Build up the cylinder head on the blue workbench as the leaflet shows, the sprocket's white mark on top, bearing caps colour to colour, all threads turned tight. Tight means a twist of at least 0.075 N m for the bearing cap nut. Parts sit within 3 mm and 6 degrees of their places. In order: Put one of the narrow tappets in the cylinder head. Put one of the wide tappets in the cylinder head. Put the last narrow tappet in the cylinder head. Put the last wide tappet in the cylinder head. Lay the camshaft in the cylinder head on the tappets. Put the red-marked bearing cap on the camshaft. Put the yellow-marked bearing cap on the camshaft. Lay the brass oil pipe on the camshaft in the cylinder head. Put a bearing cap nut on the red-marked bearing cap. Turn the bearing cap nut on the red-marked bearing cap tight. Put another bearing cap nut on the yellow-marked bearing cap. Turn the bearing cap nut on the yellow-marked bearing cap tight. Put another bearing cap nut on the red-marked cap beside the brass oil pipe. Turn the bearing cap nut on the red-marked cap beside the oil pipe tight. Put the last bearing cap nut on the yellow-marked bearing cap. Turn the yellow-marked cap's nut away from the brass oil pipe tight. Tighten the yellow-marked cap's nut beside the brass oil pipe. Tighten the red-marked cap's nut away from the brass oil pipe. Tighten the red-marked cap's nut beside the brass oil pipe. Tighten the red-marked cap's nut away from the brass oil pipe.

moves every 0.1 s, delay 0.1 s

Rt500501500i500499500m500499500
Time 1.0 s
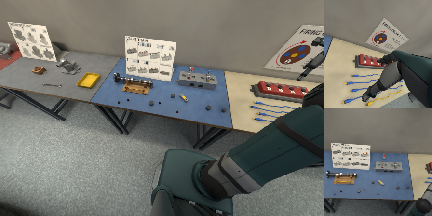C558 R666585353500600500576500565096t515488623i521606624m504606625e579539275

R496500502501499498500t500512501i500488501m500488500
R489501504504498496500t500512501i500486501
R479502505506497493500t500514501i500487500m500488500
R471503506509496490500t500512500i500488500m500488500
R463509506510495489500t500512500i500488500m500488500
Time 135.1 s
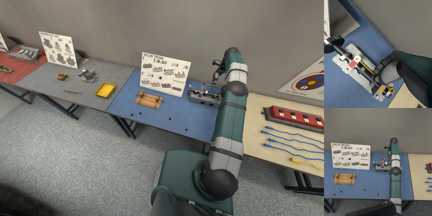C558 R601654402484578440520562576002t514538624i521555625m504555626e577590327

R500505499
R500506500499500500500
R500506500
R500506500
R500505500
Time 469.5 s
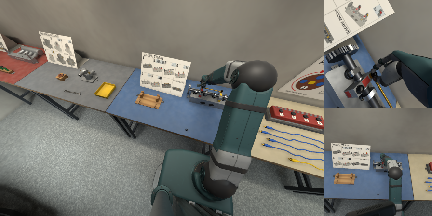C558 R583661406517598508502491600000t508538623i525552625m506543568e563554307

Rt510513496i496484492
Rt503505499i501494498m500500501
R503499499t497501499i509497499m500500502
Rt496499499i508499499
R501500499t497496499i504501499m500500501
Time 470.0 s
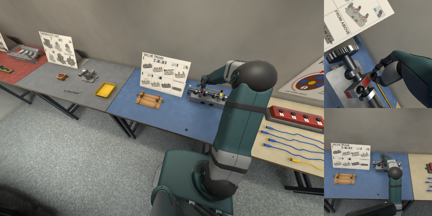C558 R583660406517598508502491600000t510535623i524557626m506543567e563554307

Rt502491501i499509500m500500504
Rt505494501i494511500m500500505
R500500500t505496501i492508500m500500505
Ri493503500
R499499500500499499500t502499500i497500500
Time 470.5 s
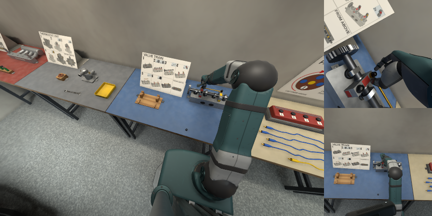C558 R584661406517598508502491600012t513528624i519567625m506543573e563554307

Ri497499500m500500501
R499500500500498499500
R500502500500498498500
R500501500
R500500500
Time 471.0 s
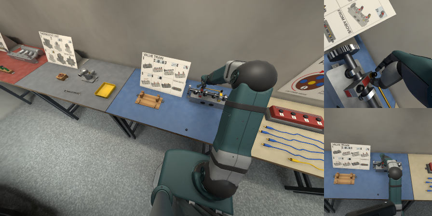C558 R583661406519598509499491600012t515527624i515567625m506543574e563554307

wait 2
Rt500504500i500495500
hold
Ri500495500
Rt500503500i500494500
Rt500503500
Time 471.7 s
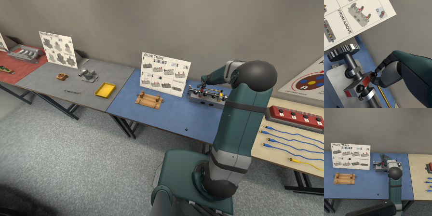C558 R583661406519598509499491600007t515531624i515562626m506543574e563554307

Ri500499500
Rt500503500
Rt501503499i501492498
Rt501510497i502484495m500500497
Rt502516494i504478492
Rt502517494m500500497
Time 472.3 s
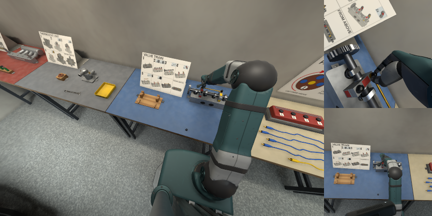C558 R583661406519598509499491600002t515534624i516559626m506543573e563554307

Rt502517494i504479492m500500497
Rm500500497
Rm500500497
Rt505517494m500500497
Rt505513496i495485493
